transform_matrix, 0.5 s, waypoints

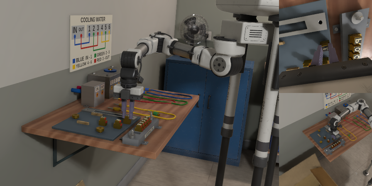R 652 39 44, -1 0 -100, -89 45 1, 17. Base. Camera 847 1292 470, -18 -95 -25, -98 17 6
matrix: -0.454 -0.891 -0.009 0.652 -0.891 0.454 0.005 0.039 0.000 0.010 -1.000 0.044; gripper: 0.017
base: 0.000 0.000 0.000

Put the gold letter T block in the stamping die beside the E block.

matrix: -0.392 -0.920 -0.008 0.652 -0.920 0.392 -0.004 0.042 0.007 0.006 -1.000 0.093; gripper: 0.012
